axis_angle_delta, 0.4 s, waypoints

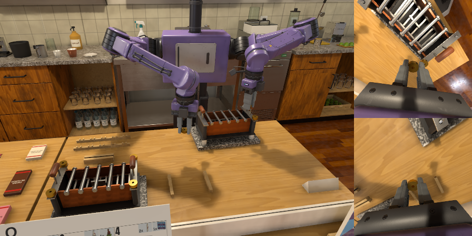R 512 -70 154, 0 -1 -100, 22 98 -1, 24. L 398 209 202, 1 1 -100, -71 71 0, 24. Base. Camera 1268 -112 636, -87 1 -49, 2 100 0

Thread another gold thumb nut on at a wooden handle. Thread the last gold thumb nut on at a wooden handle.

right position: 0.2 3.2 2.0; rotation: 0.01 0.00 1.00 23.0; gripper: 0.0
left position: -1.7 -1.4 1.3; rotation: -0.05 0.02 1.00 10.5; gripper: 1.4
base: 0.0 0.0 0.0
